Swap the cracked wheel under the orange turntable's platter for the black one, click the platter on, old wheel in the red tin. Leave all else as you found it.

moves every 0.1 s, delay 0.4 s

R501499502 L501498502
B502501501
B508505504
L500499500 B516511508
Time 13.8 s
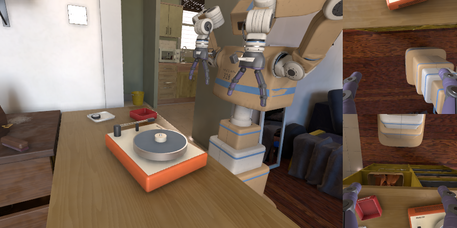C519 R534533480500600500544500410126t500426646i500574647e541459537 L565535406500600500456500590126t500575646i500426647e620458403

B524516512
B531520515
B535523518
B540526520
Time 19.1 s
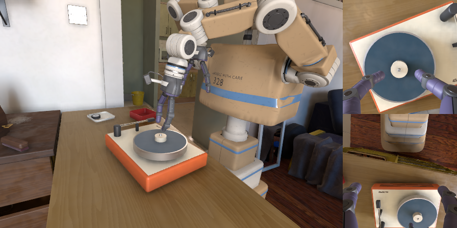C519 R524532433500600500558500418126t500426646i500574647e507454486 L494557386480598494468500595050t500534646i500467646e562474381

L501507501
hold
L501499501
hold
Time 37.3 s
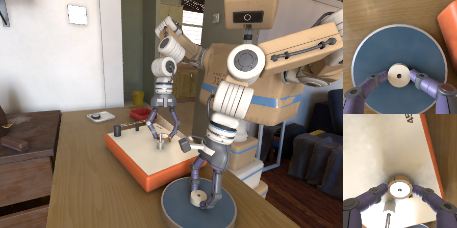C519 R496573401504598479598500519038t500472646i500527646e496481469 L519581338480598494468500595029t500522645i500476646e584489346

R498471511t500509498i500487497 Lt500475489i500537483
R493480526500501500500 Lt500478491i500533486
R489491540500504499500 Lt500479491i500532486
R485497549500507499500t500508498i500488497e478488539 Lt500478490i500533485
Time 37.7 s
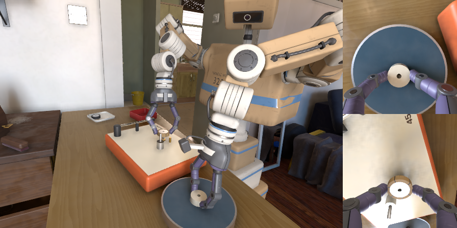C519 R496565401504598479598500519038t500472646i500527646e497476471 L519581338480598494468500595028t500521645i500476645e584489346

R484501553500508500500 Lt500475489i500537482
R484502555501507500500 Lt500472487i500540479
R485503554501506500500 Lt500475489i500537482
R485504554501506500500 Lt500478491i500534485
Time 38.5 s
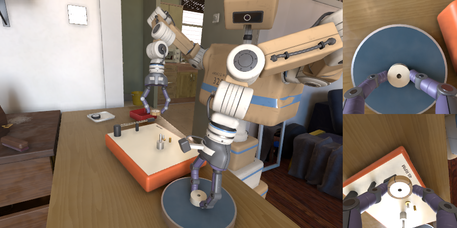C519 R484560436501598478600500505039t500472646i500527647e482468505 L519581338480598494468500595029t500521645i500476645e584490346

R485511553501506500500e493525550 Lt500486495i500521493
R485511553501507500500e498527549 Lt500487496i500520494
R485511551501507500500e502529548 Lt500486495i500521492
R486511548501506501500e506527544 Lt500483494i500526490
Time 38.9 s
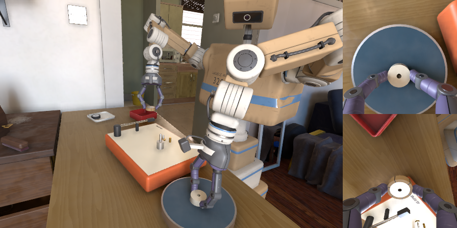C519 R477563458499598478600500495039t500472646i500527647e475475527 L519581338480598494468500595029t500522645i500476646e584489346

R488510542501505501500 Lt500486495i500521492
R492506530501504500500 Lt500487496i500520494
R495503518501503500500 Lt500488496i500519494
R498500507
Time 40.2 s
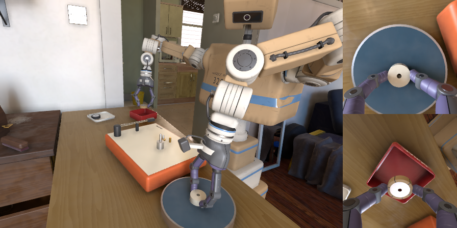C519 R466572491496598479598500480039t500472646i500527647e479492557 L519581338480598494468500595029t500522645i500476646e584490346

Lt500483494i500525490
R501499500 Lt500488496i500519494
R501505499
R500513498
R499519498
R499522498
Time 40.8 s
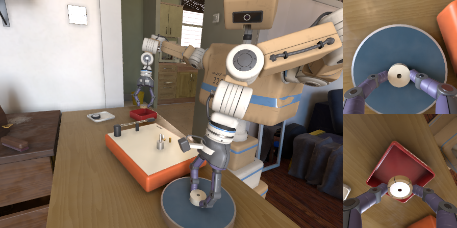C519 R466572491496598479598500480039t500472646i500527647e478491557 L519581338480598494468500595029t500522645i500476646e584490346

R500518499e495511496 Lt500484494i500523491
R501513499e496510497 Lt500481493i500527489
R501509500e497508497 Lt500479491i500531486
R501507500e498506498 Lt500476489i500535483
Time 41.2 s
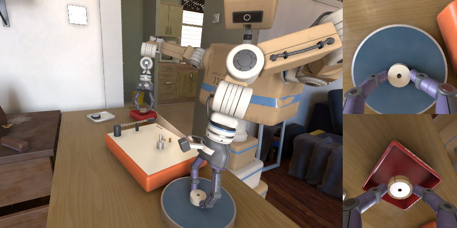C519 R466580490496598479598499480039t500472646i500527647e476494555 L519581338480598494468500595029t500522646i500476646e584490346

Re498505497 Lt500482493i500528489
R501500500 Lt500487496i500521493
Lt500488496i500519493
Li500519494
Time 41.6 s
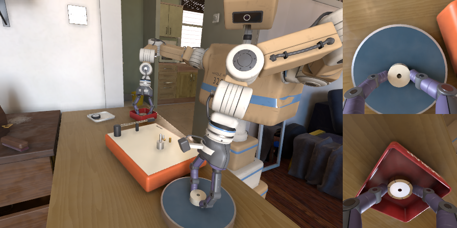C519 R465585490496598479598500480039t500472646i500527647e475498554 L519581338480598494468500595029t500522645i500476646e584490346

Rt500506499i500491498 Lt500483494i500525490
Rt500502500i500497500 Lt500480492i500530487
Rt500499500i500501500 Lt500477491i500533485
Rt500497500i500503500 Lt500479491i500532486
Rt500495500i500505500 Lt500483494i500525490
Rt500493500i500508500 Lt500485494i500524491
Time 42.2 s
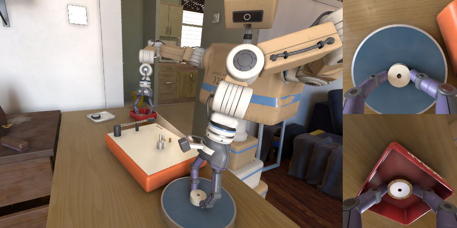C519 R465585490496598479598500480040t500471646i500527647e475499554 L519581338480598494468500595029t500522645i500476646e584489346

Rt500493500i500508500 Lt500484494i500525490
Rt500496500i500507500 Li500524491
R501497500t500500499i500505500 Lt500486495i500521492
R501489500t500501500 Lt500483494i500525490
R501480500t500503500i500495500 Lt500480492i500530487
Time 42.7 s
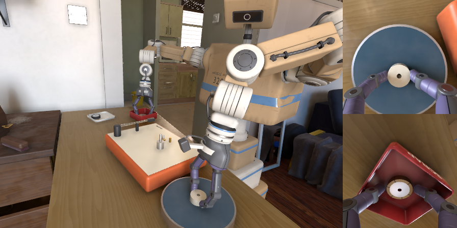C519 R465585490496598479598500480053t500464646i500534647e475499554 L519581338480598494468500595029t500522645i500476646e584489346

R497474499500501500500t500508499i500485498 Lt500483494i500526490
R489474498500503500500t500503500i500495500 Lt500488496i500519493
R475482495500508500500t500498500i500502500
R461491493500513500500
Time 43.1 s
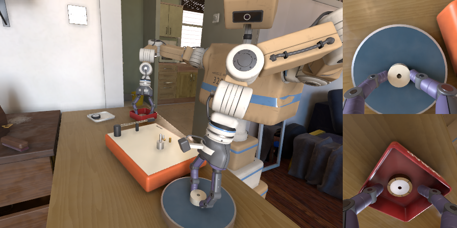C519 R465581490496598479598500480057t500464646i500538647e476497555 L519581338480598494468500595029t500522645i500476646e584489346

R454497492501516500500e490492475
R451498491500516501500e490492471 Lt500485494i500524491
R451498491500515501500 Lt500482493i500528489
R451499492500515501500 Lt500479491i500532486
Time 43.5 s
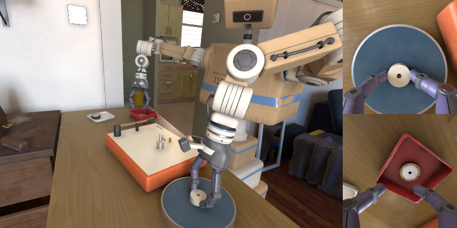C519 R455574488494598480595499470051t500466646i500533646e475494552 L519581338480598494468500595029t500522646i500476646e584489346

R451499492500516501500 Lt500476490i500535483
R451499491500518502500 Lt500473488i500539480
R454500492500517502500 Lt500476490i500535483
R456500493501516501500 Lt500478490i500534484
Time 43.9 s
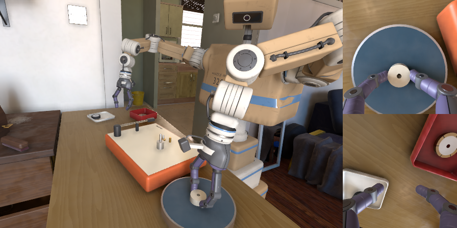C519 R434574484491598482586499449054t500465646i500535646e471492540 L519581338480598494468500595029t500522645i500476646e584490346

R467500494501511501500 Lt500482493i500527489
R479499495500507502500 Lt500483494i500526490
R490498498500504502500 Li500527489
Lt500479492i500532486
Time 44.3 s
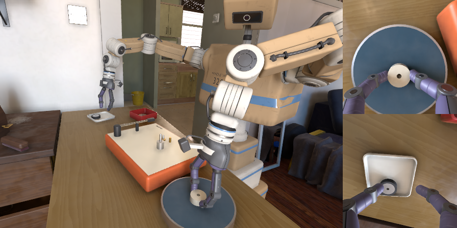C519 R413575480487598485571499429054t500465646i500535646e468495520 L519581338480598494468500595029t500522645i500476646e584490346

Lt500476490i500535483
R502499501 Lt500482493i500528489
Lt500488496i500519493
R502500500
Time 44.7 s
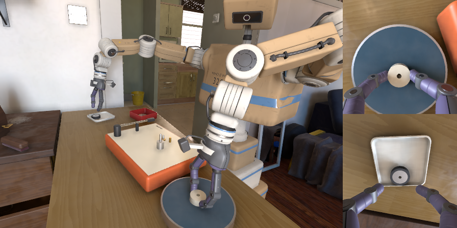C519 R407575479485598486566500425054t500465646i500535646e468497511 L519581338480598494468500595029t500522645i500476646e584490346

R502506500 Lt500486495i500521492
R502513500 Lt500488496i500519493
R502516500
R502517500 Lt500485495i500524491
R502514500 Lt500482493i500528489
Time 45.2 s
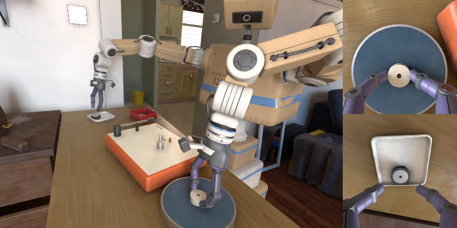C519 R406575479484598486566500425054t500465646i500535646e468498511 L519581338480598494468500595029t500522646i500476646e584490346

R503511500 Lt500483494i500526490
R503506500 Lt500482493i500528489
R503501501 Lt500485495i500524491
Lt500487495i500521492
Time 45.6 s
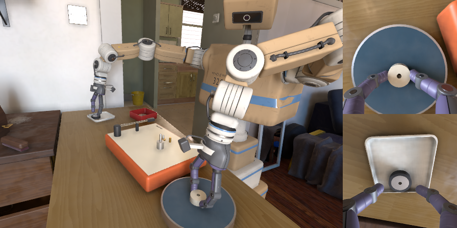C519 R406583479484598486566500425054t500465646i500535646e467502511 L519581338480598494468500595029t500522645i500476646e584490346

Lt500488496i500519493
hold
Lt500486495i500521492
Lt500483494i500526490
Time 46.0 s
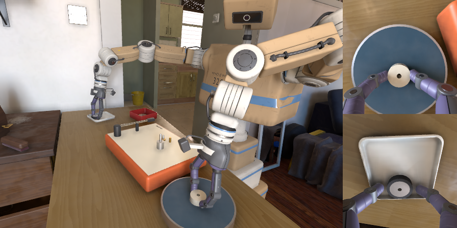C519 R406585479484598486566500425054t500465646i500535646e467503511 L519581338480598494468500595029t500522645i500476646e584490346

R503498501 Lt500484495i500524491
Lt500486495i500521492
R503499501
Lt500488496i500520493
Lt500486495i500522492
Rt500505500i500495500
Lt500485495i500524491
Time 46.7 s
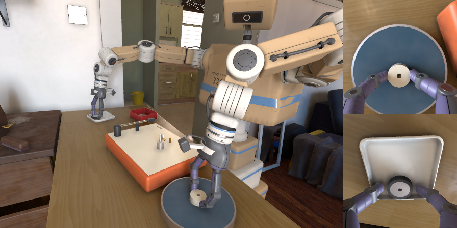C519 R406585479484598486566500425054t500465646i500535646e467503511 L519581338480598494468500595029t500522646i500476646e584490346

R502498500 Lt500482493i500528489
Rt500505500i500496500 Lt500479492i500532486
Ri500496500 Lt500480492i500530487
Rt500511497i500484496 Lt500479492i500531486
Rt500520493i500469489 Lt500476490i500535483
Rt500525490i500463484 Lt500479491i500531486
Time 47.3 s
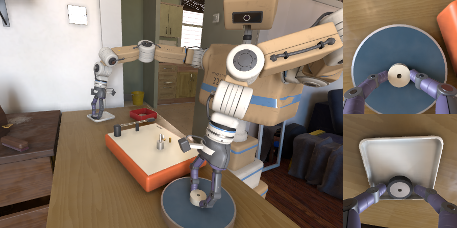C519 R406585479484598486566500425045t500469646i500531646e467503511 L519581338480598494468500595029t500522646i500476646e584490346

Rt500521492i500468487 Lt500480492i500530487
Rt500520494i500471490 Lt500487495i500521492
Rt500518495i500474491 Lt500488496i500519493
Rt500516495i500476492
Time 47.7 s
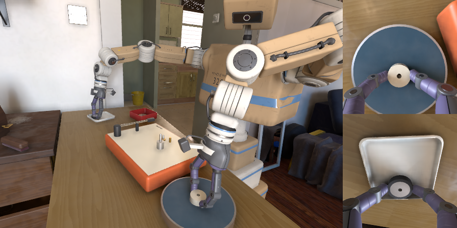C519 R406585479484598486566500425038t500473645i500527646e467503511 L519581338480598494468500595029t500522645i500476646e584490346

Rt500515496i500478493 Lt500486495i500521492
Rt500514496i500479494 Lt500488496i500520493
Rt500513496i500481494
R503493500t500512497i500482495 Lt500486495i500522492
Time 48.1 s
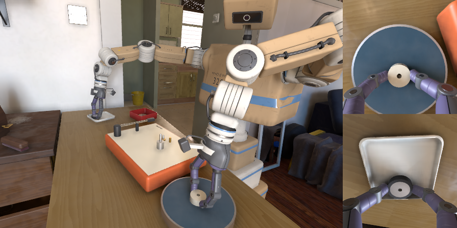C519 R406585479484598486566500425038t500473646i500527646e467503511 L519581338480598494468500595029t500522645i500476646e584490346

R504484500 Lt500487496i500520493
R510479494500498500500i500483495 Lt500485495i500524491
R521478485500493500500t500512497 Lt500486495i500522492
R531481476500489500500 Lt500488496i500519493
R536483470500487500500t500511497i500484496e503483503 Lt500485495i500524491
R539485467500485499500 Lt500488496i500519493
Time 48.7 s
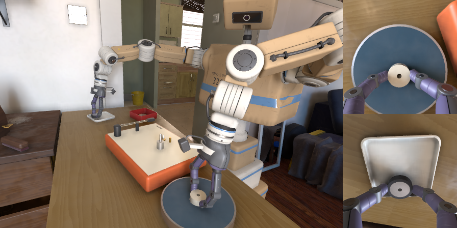C519 R407581478484598486566500425038t500473646i500527646e467500512 L519581338480598494468500595029t500522646i500476646e584490346

R541485466500485499500i500485496
R540485467500485499500
R539484467500485500500 Lt500485495i500524491
R539485467500486499500 Lt500486495i500522492
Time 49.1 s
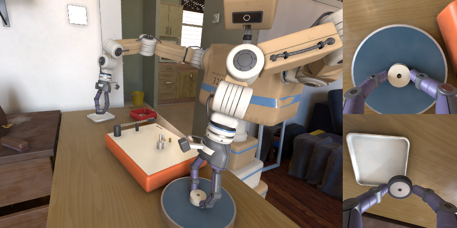C519 R419574467486598484577500437038t500473646i500527646e468492516 L519581338480598494468500595029t500522646i500476646e584489346

R539486467500486499500
R539487467500485499500 Lt500487496i500520493
R539487467500484500500 Lt500485495i500524491
R538488467499484500500e509490475 Lt500482493i500528488
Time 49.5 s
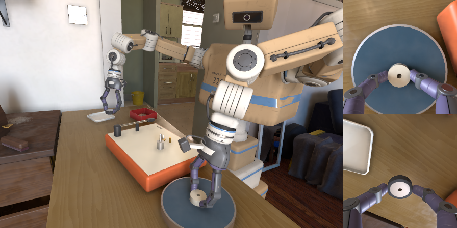C519 R436568453490598481589501455038t500473646i500527646e470488512 L519581338480598494468500595029t500522646i500476646e584489346

R538489467499485499500 Lt500479492i500532486
R540490466500485499500 Lt500476490i500535483
R539491467500486500500 Lt500482493i500528488
R539492467500486500500 Li500527489
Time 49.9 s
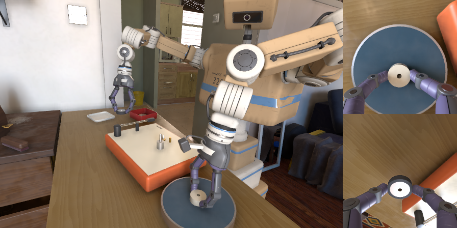C519 R453563439495598480597500476038t500473646i500527646e473484503 L519581338480598494468500595029t500522646i500476646e584489346

R539494466499486500500 Lt500479492i500531486
R539495466499485500500 Lt500476490i500535483
R538496468500483499500 Lt500474488i500539480
R536496470500484500500 Lt500472487i500540478
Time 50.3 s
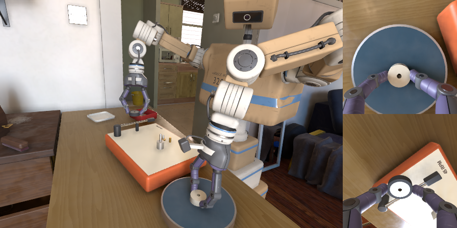C519 R470559424499598479600500498038t500473646i500527646e479481490 L519581338480598494468499595029t500522645i500476646e584489346

R533497472499488500500
R526503478499492500500
R516514488499496500500
R507520495499498500500
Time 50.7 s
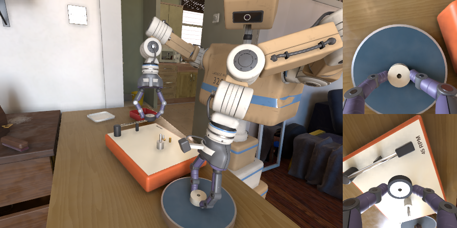C519 R486558410505598480598500522038t500473646i500527646e489481477 L519581338480598494468499595029t500522645i500477645e584489346

R502520500
R501514501
R501506502
hold
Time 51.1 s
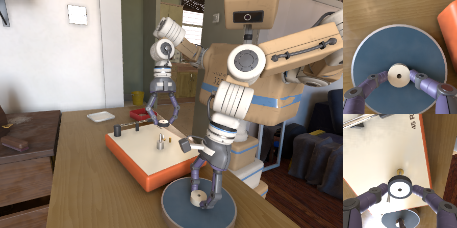C519 R496562401507598480595500532038t500473646i500527646e493484470 L519581338480598494468499595028t500521645i500477645e584489346

hold
hold
hold
R499499503
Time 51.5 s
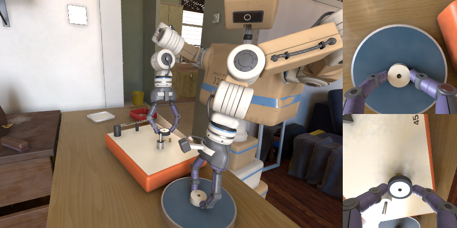C519 R496567401507598480595500532038t500473646i500527646e492487469 L519581338480598494468499595028t500521645i500477645e584489346

R498499503
hold
hold
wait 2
R500500502
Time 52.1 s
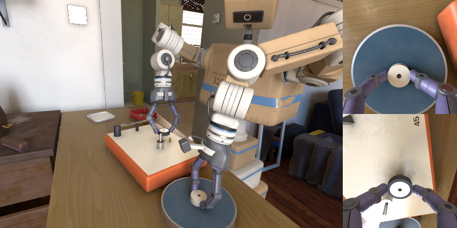C519 R496567401507598480595500532038t500473646i500527646e492487470 L519581338480598494468499595028t500521645i500477645e584489346

R500501502
R501503501
R501503501
R500503502
R500504502
R501504502
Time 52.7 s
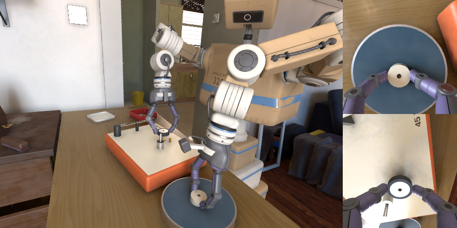C519 R496568401507598480595500532038t500473646i500527646e492488470 L519581338480598494468499595028t500521645i500477645e584489346

R501503502
R500503502
R500504502
R500504502
